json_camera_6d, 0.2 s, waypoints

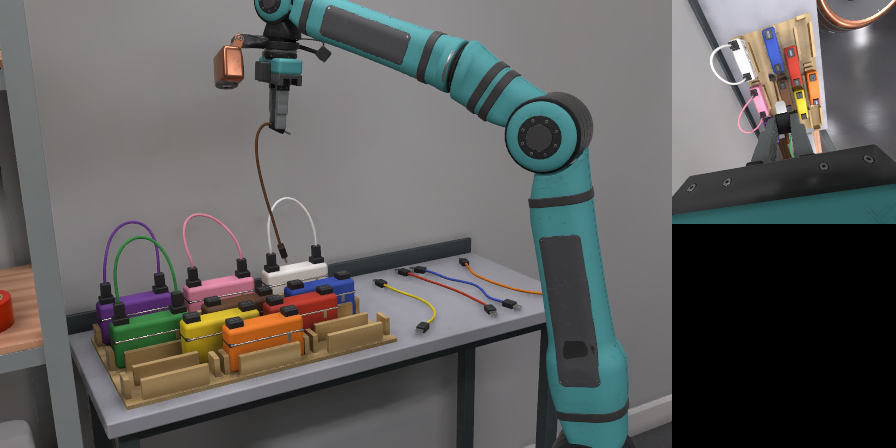R -112 -197 1470, -6 97 24, 43 24 -87, 19. Base. Camera 645, -3 -96 -27
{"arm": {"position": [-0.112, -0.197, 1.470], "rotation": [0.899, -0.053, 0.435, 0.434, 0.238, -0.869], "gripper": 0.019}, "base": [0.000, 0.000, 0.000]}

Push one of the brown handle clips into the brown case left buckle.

{"arm": {"position": [-0.122, -0.178, 1.460], "rotation": [0.899, -0.048, 0.435, 0.433, 0.238, -0.869], "gripper": 0.000}, "base": [0.000, 0.000, 0.000]}
